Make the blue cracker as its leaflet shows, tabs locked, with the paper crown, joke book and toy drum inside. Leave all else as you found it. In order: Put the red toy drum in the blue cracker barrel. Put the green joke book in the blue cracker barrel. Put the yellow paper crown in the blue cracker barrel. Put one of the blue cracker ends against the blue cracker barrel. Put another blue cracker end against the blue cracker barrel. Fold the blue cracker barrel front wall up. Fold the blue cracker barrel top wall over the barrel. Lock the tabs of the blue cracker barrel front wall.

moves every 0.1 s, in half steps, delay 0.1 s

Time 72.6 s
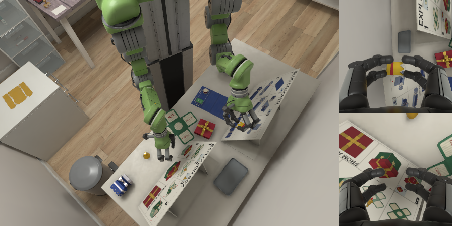C563 R472759325511594468522529593039t518472630i518528630m482528630r482472630e447729414 L550718338508584446438546563014t518519629i518489627m482474630r482525630e541714431

R413528455509574491500 L466616486500514502500
R414526463505572491500 L468610482498512500500
R413524471503572492500 L470600486498512500500
R414518481503574492500 L475580491498510502500
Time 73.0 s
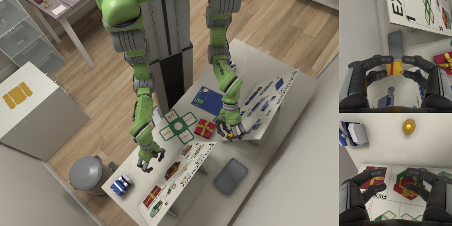C563 R453765315503596471570519569039t518472630i518528630m482528630r482472630e449730407 L543743335502583445444547568014t518519629i518489627m482474630r482525630e540723440

R410516491503574492500 L482556496498506502500
R401514502503570490500 L490528499498504500500
R392512510504566486500 L498508500498502500500
R388508524504562486500
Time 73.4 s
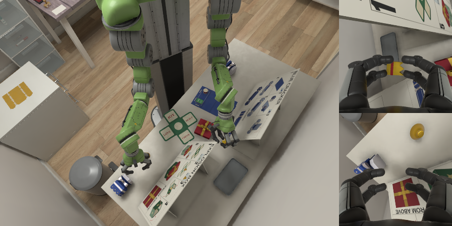C563 R433769313495597474597511524039t518472630i518528630m482528630r482472630e448731402 L539755334499583444448547571014t518519629i518489627m482474630r482525630e540726442

R389504536504560486500
R393500547506560487500
R394496555505558489500
R394496557507558489500
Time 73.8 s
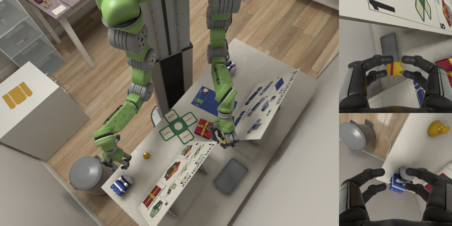C563 R409770320496598480598499478039t518472630i518528630m482528630r482472630e444731399 L539755333499583444448547571014t518519629i518489627m482474630r482525630e540726442

R394496557507558489500
R396494555507558491500
R396494555507556493500
R396496555507556493500
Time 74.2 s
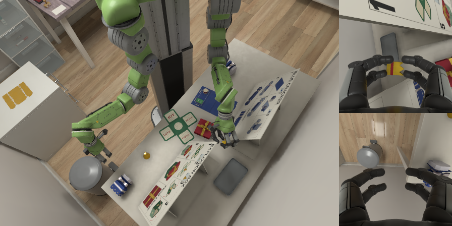C563 R386770332498599486579493439039t518472630i518528630m482528630r482472630e437729395 L539755333499583444448547571014t518519629i518489627m482474630r482525630e540726442

R396496555507558493500
R396496555509558495500
R394496557509558495500
R396494555508558497500
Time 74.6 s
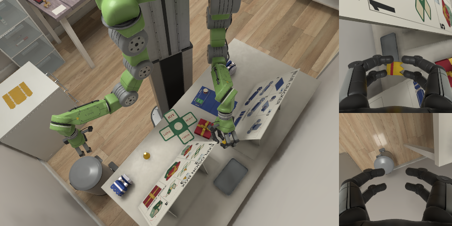C563 R363769344499600491545493411039t518472630i518528630m482528630r482472630e425726392 L539755333499583444448547571014t518519629i518489627m482474630r482525630e540726442

R398494556508556497500
R407494551506552499500
R420494544506546501500
R439496535506534501500
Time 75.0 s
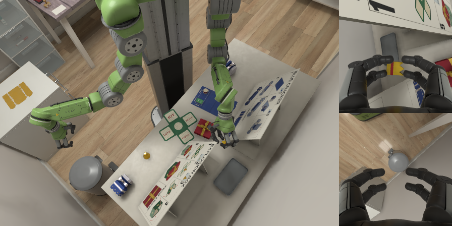C563 R341769355500600497505497400039t518472630i518528630m482528630r482472630e409720389 L538755333499583444448547571014t518519629i518489627m482474630r482525630e540726442

R461496523504522501500
R482496512
R496498503500504502500
hold
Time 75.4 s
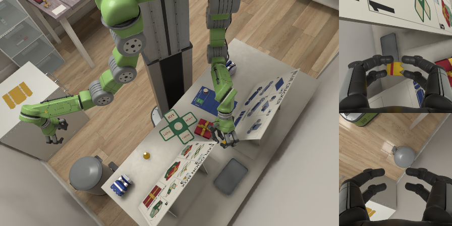C563 R331768361501600500486500401039t518472630i518528630m482528630r482472630e402716389 L538755334499583444448547571014t518519629i518489627m482474630r482525630e540726442

hold
hold
R502498502 B498499504
B494498513
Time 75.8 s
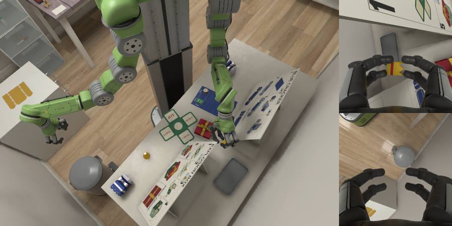C563 R331768361500600500485500401039t518472630i518528630m482528630r482472630e402716389 L539755333499583444448547571014t518519629i518489627m482474630r482525630e540726442

B489497523
B485496533
B482494542
B478492550
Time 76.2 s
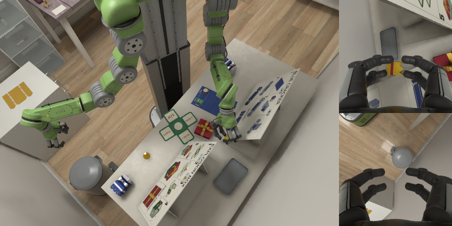C563 R334768354500600500492500400039t518472630i518528630m482528630r482472630e403717387 L543756340503583444443547567014t518519629i518489627m482474630r482525630e537726449

B474491557
B471490564
B469489570
B468488574
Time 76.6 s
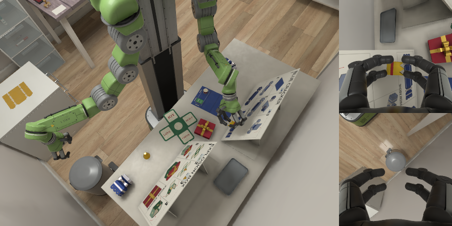C563 R344768338500600500509500400039t518472630i518528630m482528630r482472630e406716382 L552756359512583445433547557014t518519629i518489627m482474630r482525630e528726466

B466488578
B465487580
B465487581
B464487581
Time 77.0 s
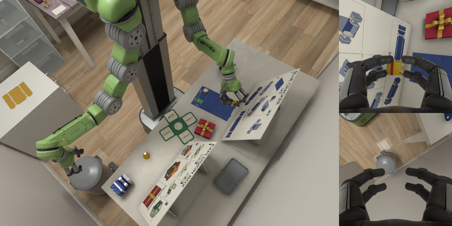C563 R361768319500600500531500405039t518472630i518528630m482528630r482472630e412716376 L559755388524583449421547540014t518519629i518489627m482474630r482525630e511726486

B465487580
B466488577
B468488574
B470489569
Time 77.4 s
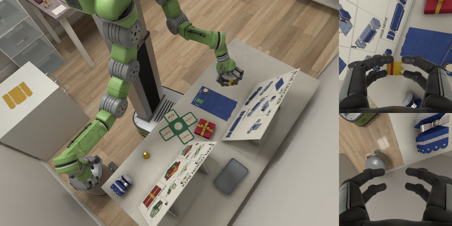C563 R384768304500600500553500415039t518472630i518528630m482528630r482472630e419716372 L559755418536583457414547520014t518519629i518489627m482474630r482525630e489726502

B472490563
B475492556
B478493549
B482494541
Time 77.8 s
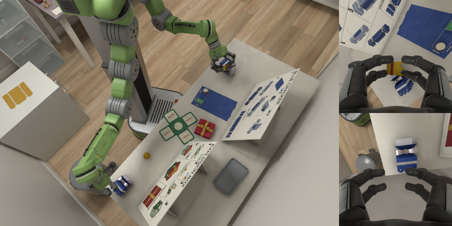C563 R404768296500600500569500427039t518472630i518528630m482528630r482472630e425717369 L554755442543583464412548503014t518519629i518489627m482474630r482525630e469726510

B486496531
B491497521
B495498512
hold
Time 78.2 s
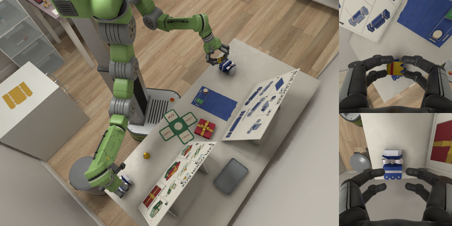C563 R414768294500600500575500434039t518472630i518528630m482528630r482472630e429717369 L549755454547583469412548494014t518519629i518489627m482474630r482525630e458726513

hold
hold
hold
hold
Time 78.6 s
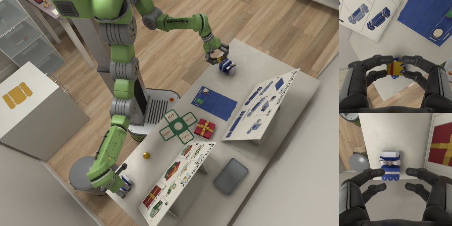C563 R416768293500600500576500435039t518472630i518528630m482528630r482472630e429717369 L549755454547583469412547494014t518519629i518489627m482474630r482525630e458726513

hold
L487510490500506502500
L477522475499510506500
L463534461499516508500
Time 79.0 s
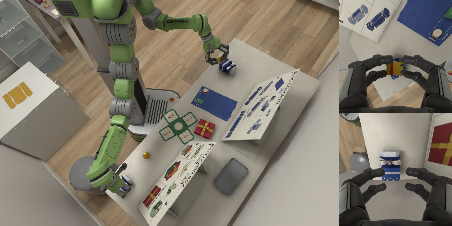C563 R415768293500600500576500435039t518472630i518528630m482528630r482472630e429717369 L548756453546583468412547495014t518519629i518489627m482474630r482525630e458726514

L454542450501522510500
L447550441500526512500
L444550432500530516500
L447546429500536528500
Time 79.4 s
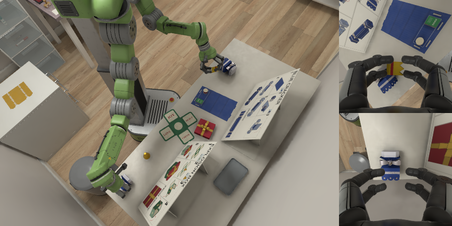C563 R415768293500600500576500435039t518472630i518528630m482528630r482472630e429717369 L539765442535586463409540509014t518519629i518489627m482474630r482525630e458727513

L451544427501542538500
L455538426503544543500
L458536430505542543500
L469540446504532533500
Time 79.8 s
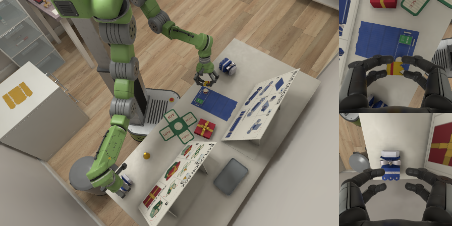C563 R415768293500600500576500435039t518472630i518528630m482528630r482472630e429717369 L527776426501591460408517536014t518519629i518489627m482474630r482525630e469725503

L480546465503522521500
L488548484501512510500
L496546498
L498538504
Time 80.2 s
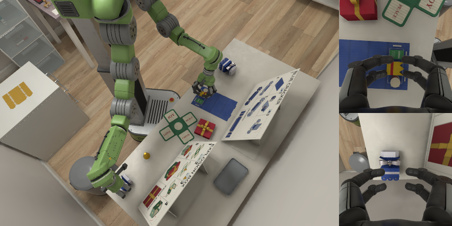C563 R416769293500600500576500435039t518472630i518528630m482528630r482472630e429717369 L521786417478591464415500552014t518519629i518489627m482474630r482525630e479722493

L499526504
L500512502
hold
hold
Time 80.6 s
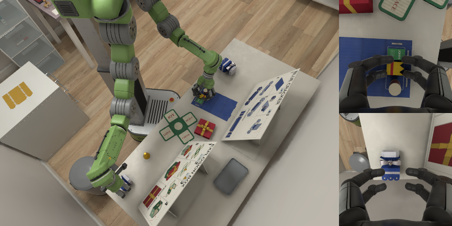C563 R416768293500600500576500435039t518472630i518528630m482528630r482472630e429717369 L521792417478591464415500552014t518519629i518489627m482474630r482525630e479723492

hold
hold
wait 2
L498500504
hold
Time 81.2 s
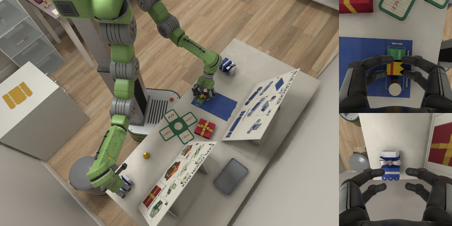C563 R416768293500600500576500435039t518472630i518528630m482528630r482472630e429717369 L521792417478591464415500552014t518519629i518489627m482474630r482525630e479723492

hold
L500498502
hold
Lt500501500i500498500m500507497r500493497
Lt500506501i500491502m500502499r500498499
Lt500511502i500483503m500496500r500504500
